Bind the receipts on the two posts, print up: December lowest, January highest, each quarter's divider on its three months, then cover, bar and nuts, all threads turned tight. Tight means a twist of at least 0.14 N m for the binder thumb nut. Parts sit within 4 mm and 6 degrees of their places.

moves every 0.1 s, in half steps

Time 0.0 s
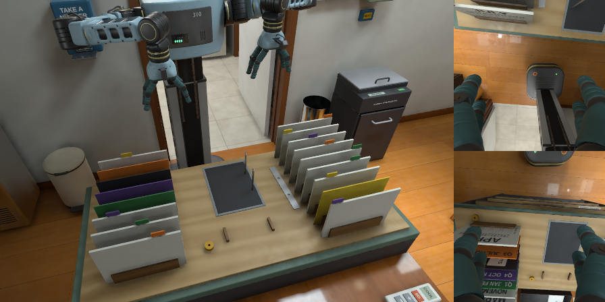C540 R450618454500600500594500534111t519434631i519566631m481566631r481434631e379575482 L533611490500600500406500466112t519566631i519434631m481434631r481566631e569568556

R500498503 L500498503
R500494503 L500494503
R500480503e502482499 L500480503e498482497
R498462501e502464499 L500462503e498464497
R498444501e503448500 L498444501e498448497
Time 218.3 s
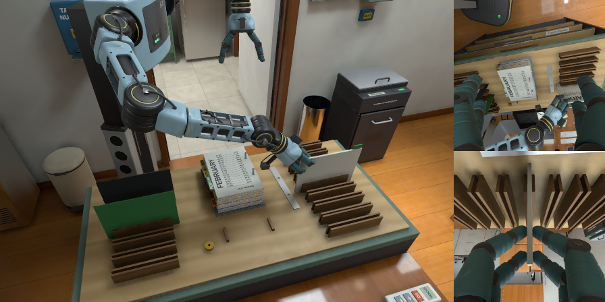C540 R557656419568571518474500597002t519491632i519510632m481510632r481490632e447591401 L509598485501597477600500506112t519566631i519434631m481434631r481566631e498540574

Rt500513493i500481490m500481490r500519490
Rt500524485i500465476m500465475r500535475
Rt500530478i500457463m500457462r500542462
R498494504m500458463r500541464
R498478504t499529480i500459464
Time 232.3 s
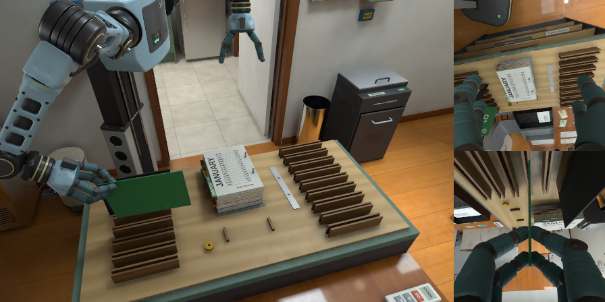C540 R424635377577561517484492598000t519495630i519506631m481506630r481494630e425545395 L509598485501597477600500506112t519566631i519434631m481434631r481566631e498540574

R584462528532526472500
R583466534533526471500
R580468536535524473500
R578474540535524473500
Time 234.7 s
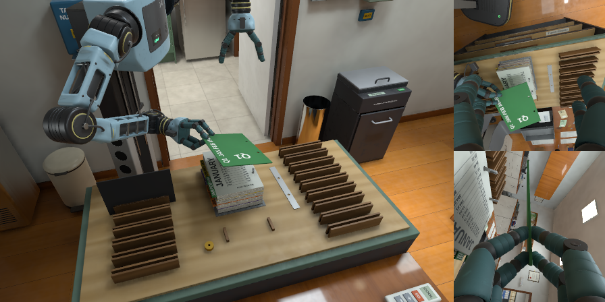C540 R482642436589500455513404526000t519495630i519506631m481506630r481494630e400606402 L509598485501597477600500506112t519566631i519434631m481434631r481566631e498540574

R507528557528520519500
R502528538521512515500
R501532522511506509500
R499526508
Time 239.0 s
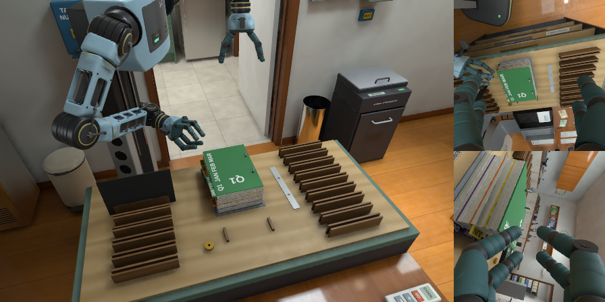C540 R470654448584514448524404512017t519483631i519516631m481517631r481483631e394617414 L509598485501597477600500506112t519566631i519434631m481434631r481566631e498540574

R416486504481474511500
R416486496477466512500
R420490488475462513500
R426494482475460513500
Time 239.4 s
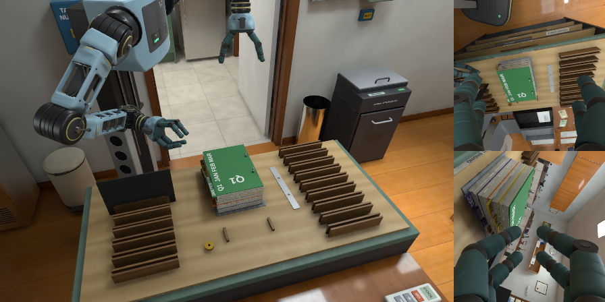C540 R456652448592515464527408529017t519483631i519517631m481517631r481483631e391606406 L509598485501597477600500506112t519566631i519434631m481434631r481566631e498540574

R434496476473460514500
R437498471473460514500
R439498467474462516500
R440498464474462516500
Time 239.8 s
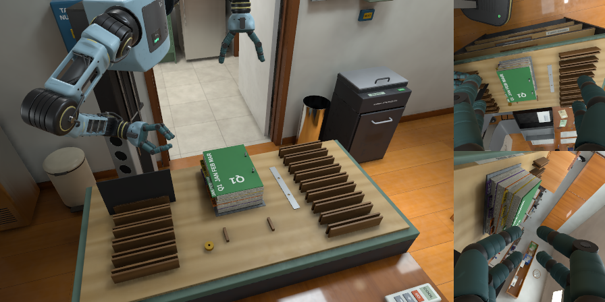C540 R446652443597520483526416548017t519483631i519517631m481517631r481483631e395591397 L509598485501597477600500506112t519566631i519434631m481434631r481566631e498540574

R439496460476462518500
R437494457474462519500
R434490454472464520500
R431488451472466520500
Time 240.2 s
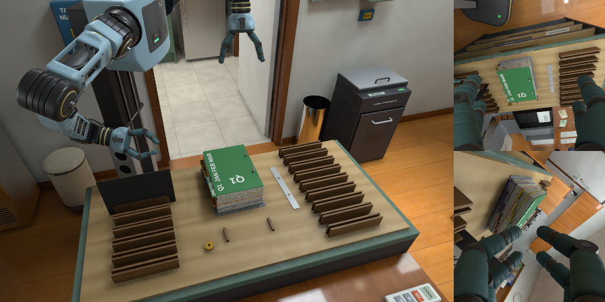C540 R437651437596528499522426563017t519483631i519517631m481517631r481483631e402578392 L509598485501597477600500506112t519566631i519434631m481434631r481566631e498540574

R428484451472468523500
R424480449470470524500
R421478449469470522500
R420476447469472522500
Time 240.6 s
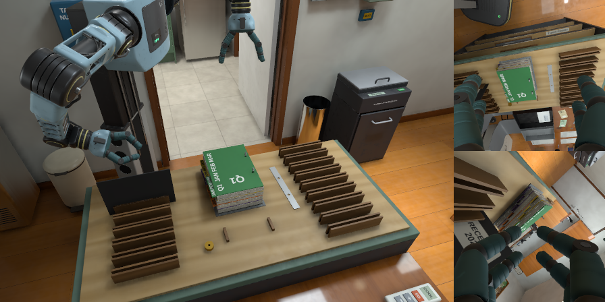C540 R423648427590543512517442580017t519483631i519517631m481517631r481483631e409566390 L509598485501597477600500506112t519566631i519434631m481434631r481566631e498540574

R419474445466472522500
R419474445466472522500
R421476446465472520500
R426478445464472519500
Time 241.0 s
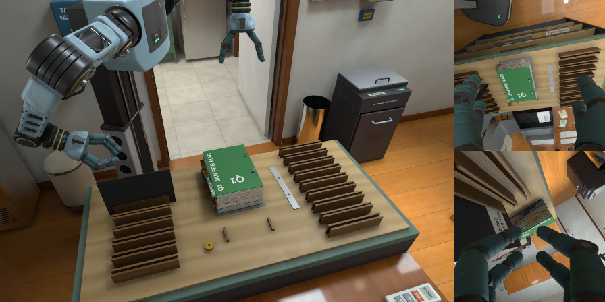C540 R410645417581556516509461592017t519483631i519517631m481517631r481483631e415560391 L509598485501597477600500506112t519566631i519434631m481434631r481566631e498540574

R433482442463472517500
R441488439463472514500
R453496438462470512500
R466504439464468509500
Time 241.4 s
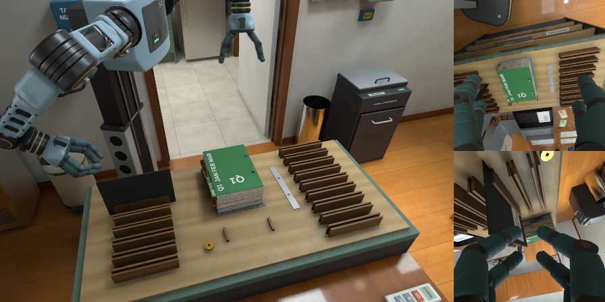C540 R400643407573566517495481598017t519483631i519517631m481517631r481483631e418558391 L509598485501597477600500506112t519566631i519434631m481434631r481566631e498540574

R481512440465468506500
R495520442468468503500
R507522451474474502500
R510520463483480500500
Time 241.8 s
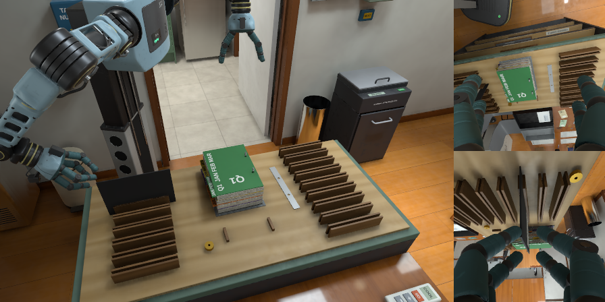C540 R400647397569570518478498597017t519483631i519517631m481517631r481483631e418557391 L509598485501597477600500506112t519566631i519434631m481434631r481566631e498540574

R508512480490488500500
hold
hold
hold
hold
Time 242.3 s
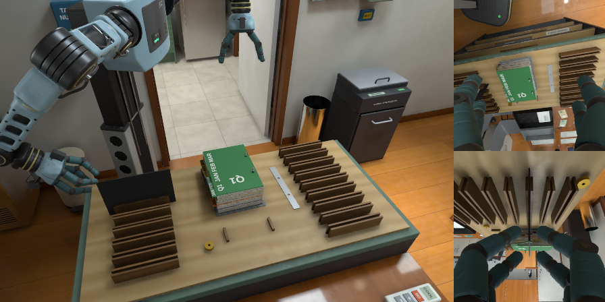C540 R400648395568571518474501597017t519483631i519517631m481517631r481483631e418557391 L509598485501597477600500506112t519566631i519434631m481434631r481566631e498540574

hold
R509508506
R517520507
R527530510
R533532511
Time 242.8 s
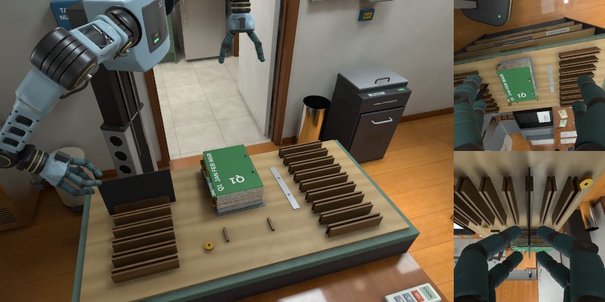C540 R403650396568571518474500597017t519483631i519517631m481517631r481483631e418557391 L509598485501597477600500506112t519566631i519434631m481434631r481566631e498540574

R530530511501502502500
R523524508
R512514506
R505506504
